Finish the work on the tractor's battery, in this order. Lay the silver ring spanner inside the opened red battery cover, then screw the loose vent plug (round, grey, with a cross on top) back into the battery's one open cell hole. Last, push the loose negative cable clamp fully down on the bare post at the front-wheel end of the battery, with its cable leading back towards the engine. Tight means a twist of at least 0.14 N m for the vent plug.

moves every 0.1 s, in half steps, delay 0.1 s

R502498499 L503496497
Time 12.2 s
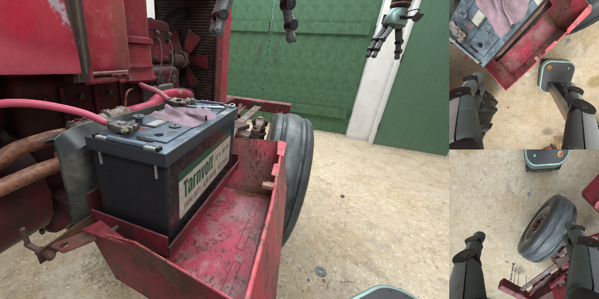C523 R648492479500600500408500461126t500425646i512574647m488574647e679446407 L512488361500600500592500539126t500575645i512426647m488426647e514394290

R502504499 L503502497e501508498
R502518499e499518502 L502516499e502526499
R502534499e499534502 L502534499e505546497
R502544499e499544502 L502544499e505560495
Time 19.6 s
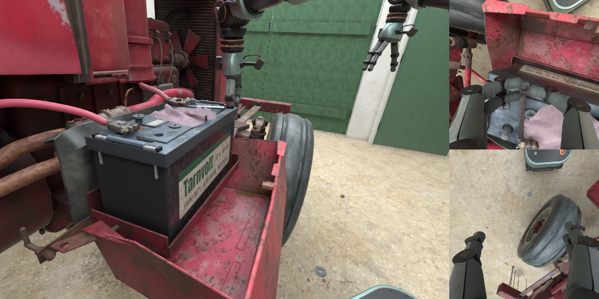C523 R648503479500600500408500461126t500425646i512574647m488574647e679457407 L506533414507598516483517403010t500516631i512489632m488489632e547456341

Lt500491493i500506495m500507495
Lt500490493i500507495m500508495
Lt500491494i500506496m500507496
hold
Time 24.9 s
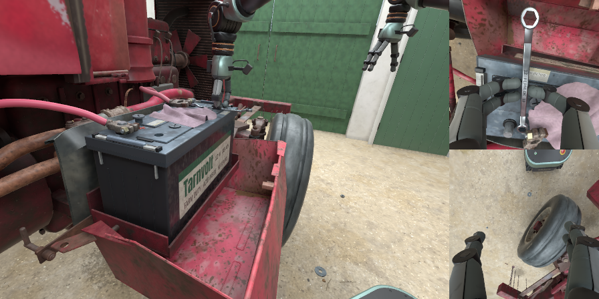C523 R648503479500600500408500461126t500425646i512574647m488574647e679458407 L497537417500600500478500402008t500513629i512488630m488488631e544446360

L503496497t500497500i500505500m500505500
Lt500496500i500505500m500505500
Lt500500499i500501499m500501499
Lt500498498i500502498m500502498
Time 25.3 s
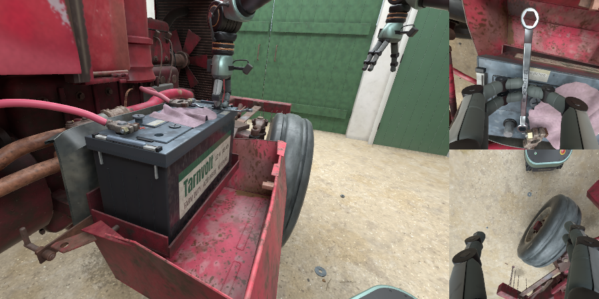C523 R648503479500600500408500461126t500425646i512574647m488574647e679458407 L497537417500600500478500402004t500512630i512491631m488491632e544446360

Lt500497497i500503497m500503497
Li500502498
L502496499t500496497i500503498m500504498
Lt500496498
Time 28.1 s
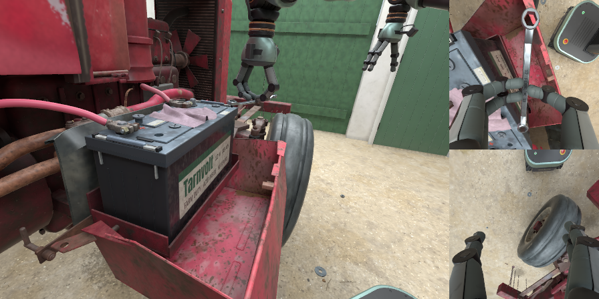C523 R648503479500600500408500461126t500425646i512574647m488574647e679457407 L519526395500600501575500434004t500513630i512491631m488491631e554462324

L505496472500450500500
L506498479500462500500
L503498488500478500500
hold
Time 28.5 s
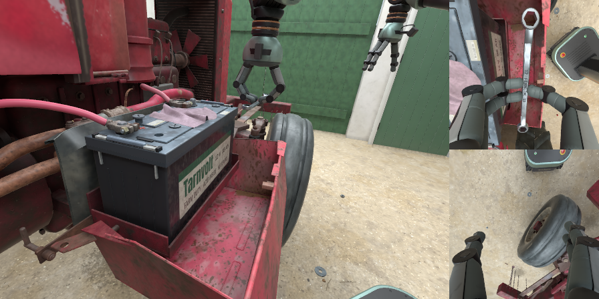C523 R648503479500600500408500461126t500425646i512574647m488574647e679457407 L520526390500600500592500462004t500513630i512491631m488491631e554461318

hold
hold
R502504499 L502502499
R502514499e499514502 L503512497e499516504
R502526499e499530502 L502524499e499530502
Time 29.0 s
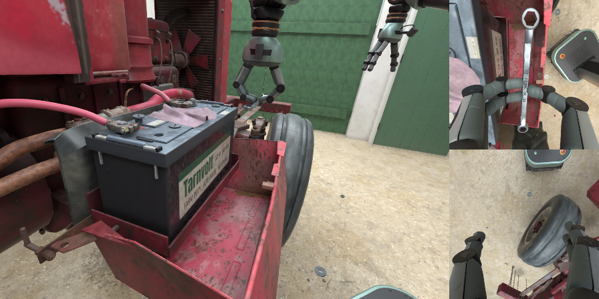C523 R648504479500600500408500461126t500425646i512574647m488574647e679458407 L520526390500600500593500463004t500513630i512491631m488491631e554462318

R502536499e499540502 L501536498e499540504
R502544499e499540502 L500544500e501542504
R502552499e500542500 L501550498e503544505
R501548498e500542500 L502544499e501544504
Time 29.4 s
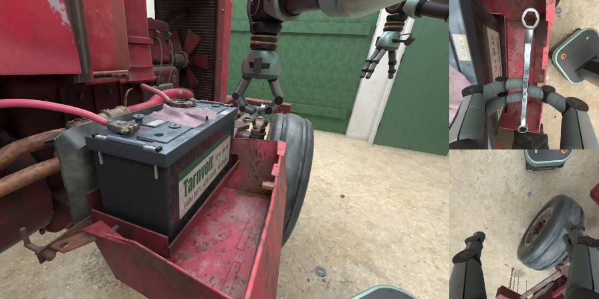C523 R648511479501600500408500461126t500425646i512574647m488574647e679465407 L520534390500600500593500463004t500513630i512491631m488491631e554469318

R501540498e499542502 L502540499e499542504
R501538498e499542502 L502538499e499542504
R502540499e499540502 L502538499e499542504
R502544499e499542502 L501542498e501544504
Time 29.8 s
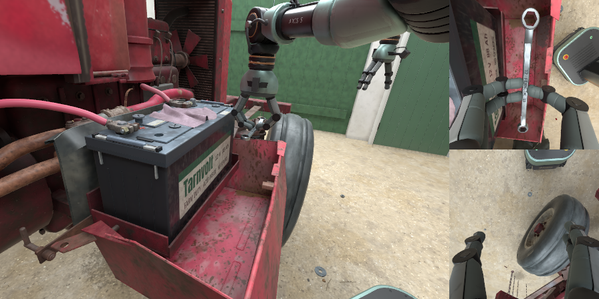C523 R648521479500600500408500461126t500425646i512574647m488574647e679474407 L520544390500600500593500463004t500513630i512491631m488491631e554478318

R502538499e499542502 L501538498e499542504
R502540499e499542502 L502540499e499544504
R502540499e499542502 L502538499e499542504
R502542499e499542502 L502540499e499542504
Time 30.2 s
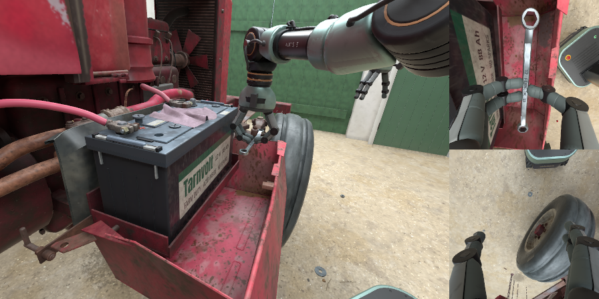C523 R648530479500600500408500461126t500425646i512574647m488574647e679483407 L520553390500600500593500463004t500513630i512491631m488491631e554487318

R501540498e499542502 L501538498e499542504
R501540498e499542502 L501540498e499542504
R501540498e499542502 L501540498e499542504
R502540499e499542502 L502540499m500504498e499544504
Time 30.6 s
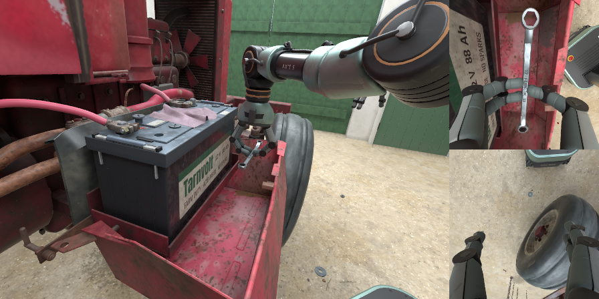C523 R648540479500600500408500461126t500425646i512574647m488574647e679494407 L520563390500600500593500463004t500513630i512491631m488491631e554498318

R502540499e499542502 L502538499e499544504
R502538499e499542502 L502538499e499542504
R501534498e499540502 L501532498e498542501
R501524498e499536504 L500522500e496536501
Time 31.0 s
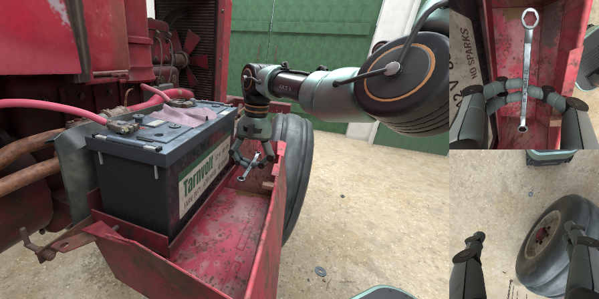C523 R648548479500600500408500461126t500425646i512574647m488574647e679501407 L520571390500600500593500463004t500512630i512491631m488491631e554505318

L500510500
R502502501
L502498499
hold
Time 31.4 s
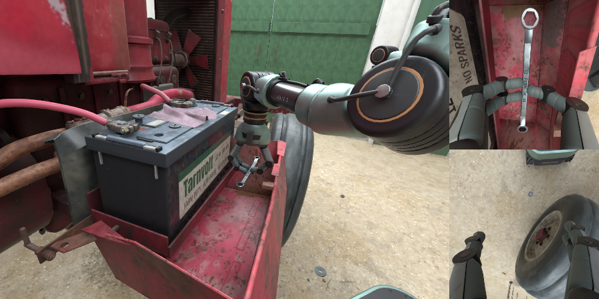C523 R648552479501600500408500461126t500425646i512574647m488574647e679506407 L520574390500600500593500463004t500512630i512491631m488491631e554510318

hold
L501502498
L501518498
L502538499
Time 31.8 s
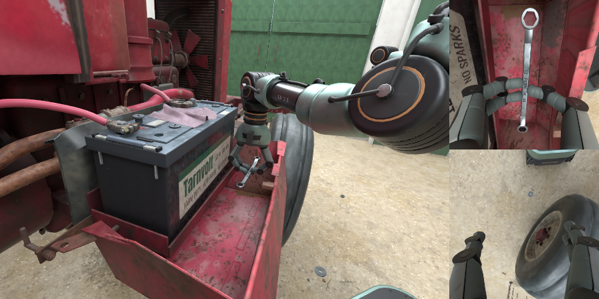C523 R648552479500600500408500461126t500425646i512574647m488574647e679506407 L520575390500600500593500463004t500512630i512491631m488491631e554510318

L502564501
L502586501
L503602497
L502600499500500500500
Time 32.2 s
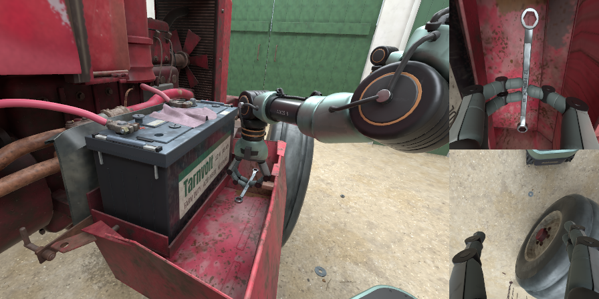C523 R648552479501600500408500461126t500425646i512574647m488574647e679506407 L520588390500600500593500463004t500512630i512491631m488491631e557511322

L501594498
R501498498 L500580500
L502558499
L502538499
